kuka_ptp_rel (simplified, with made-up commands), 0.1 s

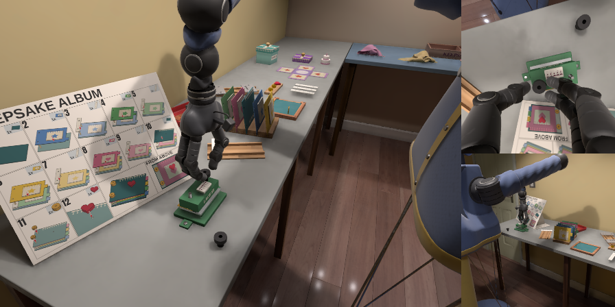R joints 108 15 -113 117 -67 7 116, 607 44 95, 0 -1 -100, 28 96 -1, 28, tips 0 -26 176, 15 25 178, -15 24 178. Torso joints 661. Base. Camera 303 552 509, 36 -77 -54, -90 -43 1

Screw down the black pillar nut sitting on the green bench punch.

PTP_REL {A1 0.56, A2 -0.25, A3 -0.70, A4 0.02, A5 0.76, A6 0.21, A7 -10.14}
GRIP(28.7)
